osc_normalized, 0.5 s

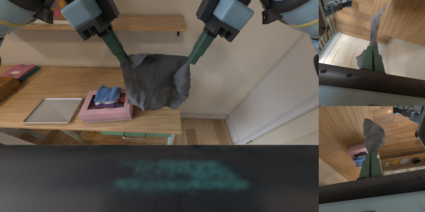R 368 -91 426, 1 35 -94, -100 0 -1, 1. L 371 99 427, 0 -35 -94, 100 1 -1, 2. Base. Head 0 52. Camera 90 0 573, 62 0 -79, 0 -100 0

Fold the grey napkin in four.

[0.000, 0.019, 0.000, -0.054, 0.000, 0.008, 1.00, -0.003, -0.016, 0.001, 0.054, 0.000, 0.001, 1.00, 0.000, 0.000, 0.000, 0.000, 0.000]
